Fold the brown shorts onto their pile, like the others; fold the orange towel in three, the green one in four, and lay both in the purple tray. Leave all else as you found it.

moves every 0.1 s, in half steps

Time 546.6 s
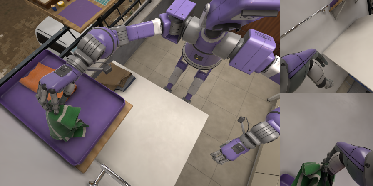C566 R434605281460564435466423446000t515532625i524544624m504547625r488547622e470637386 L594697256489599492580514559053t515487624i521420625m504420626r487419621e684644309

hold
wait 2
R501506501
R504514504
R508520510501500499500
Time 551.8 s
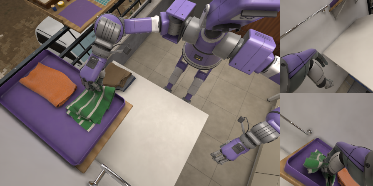C566 R455631310486596477449473418000t515532625i524544624m504547625r488547622e467637401 L594697256489599492580514559053t515487624i521420625m504419626r487419621e684644309

R488506481503500500500
R486508479
R485510478e502492489
R485512478501500499500e502494489
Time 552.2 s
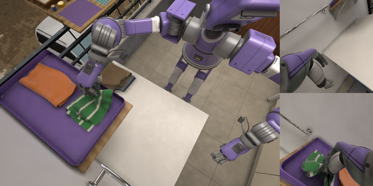C566 R452633306486597478449474418000t515532625i524544624m504547625r488547622e467637398 L594697256489599492580514559053t515487624i521420625m504419626r487419621e684644309

R483512480503500497500e503500484
R485516481504500498500
R486518479504500498500
R488520481506500497500
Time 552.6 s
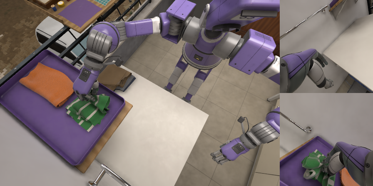C566 R449636302488597481449477417000t515532625i524544624m504547625r488547622e468637394 L594697256489599492580514559053t515487624i521420625m504419626r487419621e684644309

R488520484506500497500
R488522486507500495500
R491522489507500495500
R494520492506500497500
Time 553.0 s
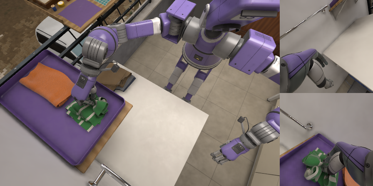C566 R447641299492599486448484416000t515532625i524544624m504547625r488547622e469637390 L594697256489599492580514559053t515487624i521420625m504420626r487419621e684644309

R494516495504500498500
R496512496504500498500
R499508499
hold
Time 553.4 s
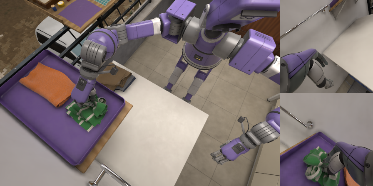C566 R446643299493599488448486416000t515532625i524544624m504547625r488547622e469637389 L594697256489599492580514559053t515487624i521420625m504420626r487419621e684644309

hold
hold
R503494503497500500500
R505486507496500502500
R509476511493500505500
